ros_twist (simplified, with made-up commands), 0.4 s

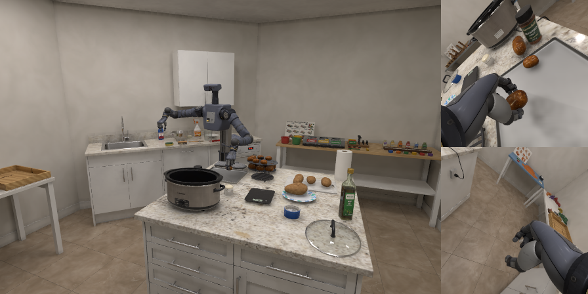R 520 -290 288, 0 -1 -100, 97 26 0, 22, tips 15 21 124, 15 73 126, 7 43 74, -10 40 66, -21 39 59. L 461 592 71, 0 0 -100, -90 -43 0, 33, tips 15 -22 124, 24 -70 125, 7 -71 125, -10 -42 56, -22 -42 51. Base. Camera 1956 1990 715, -69 -69 -22, -71 71 0

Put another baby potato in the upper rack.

right_twist: {linear: {x: 0.000, y: 0.000, z: 0.000}, angular: {x: 0.00, y: 0.00, z: 0.00}}
right_gripper: {position: 0.022}
right_thumb: {thumb_x: 0.000, thumb_y: 0.000, thumb_z: 0.000}
right_index: {index_x: 0.000, index_y: 0.000, index_z: 0.000}
right_middle: {middle_x: 0.000, middle_y: 0.000, middle_z: 0.000}
right_ring: {ring_x: 0.000, ring_y: 0.000, ring_z: 0.000}
right_little: {little_x: 0.000, little_y: 0.000, little_z: 0.000}
left_twist: {linear: {x: -0.021, y: 0.009, z: 0.105}, angular: {x: 0.00, y: 0.00, z: -0.02}}
left_gripper: {position: 0.019}
left_thumb: {thumb_x: 0.000, thumb_y: 0.000, thumb_z: 0.000}
left_index: {index_x: 0.000, index_y: 0.000, index_z: 0.000}
left_middle: {middle_x: 0.000, middle_y: 0.000, middle_z: 0.000}
left_ring: {ring_x: 0.001, ring_y: -0.004, ring_z: -0.001}
left_little: {little_x: 0.000, little_y: 0.000, little_z: 0.000}
cmd_vel: {linear: {x: 0.000, y: 0.000}, angular: {z: 0.000}}
